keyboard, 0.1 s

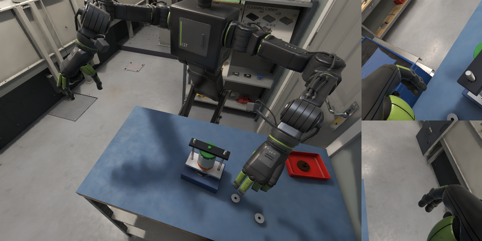R -312 369 466, 0 100 1, -85 1 -53, 75, tips 15 2 125, 24 92 126, 6 91 126, -10 40 66, -22 39 59. L 199 476 212, 0 100 0, 69 0 72, 54, tips 14 -12 124, 24 -82 125, 6 -82 126, -10 -40 66, -22 -39 60. Base. Camera 639, 2 74 67, 100 -2 0

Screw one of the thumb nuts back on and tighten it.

R> x1 L> d1 f23 s2 e2
